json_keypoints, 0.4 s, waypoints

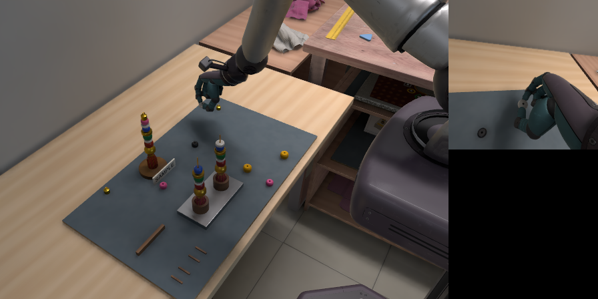R 653 -98 843, 14 31 -94, 91 -42 0, 7, tips 17 31 107, 18 61 108, 7 44 66, -10 41 59, -21 40 54. Base. Camera 60 566 1512, 45 -58 -68, -79 -61 -1
{"arm": {"points": [635.9, -135.6, 955.6, 640.9, -92.7, 842.9, 665.1, -104.0, 842.8], "thumb": [17.5, 31.1, 106.7], "index": [18.1, 61.2, 108.2], "middle": [6.5, 44.4, 66.3], "ring": [-10.0, 41.2, 59.3], "little": [-21.3, 40.2, 53.8]}, "base": [0.0, 0.0, 0.000]}

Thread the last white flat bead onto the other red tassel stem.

{"arm": {"points": [560.8, -52.2, 1011.0, 575.3, -12.7, 898.1, 591.7, -24.0, 898.0], "thumb": [17.5, 36.0, 104.0], "index": [18.9, 53.9, 104.1], "middle": [6.5, 44.4, 63.7], "ring": [-10.1, 42.7, 56.2], "little": [-21.4, 41.5, 51.4]}, "base": [0.0, 0.2, 0.000]}
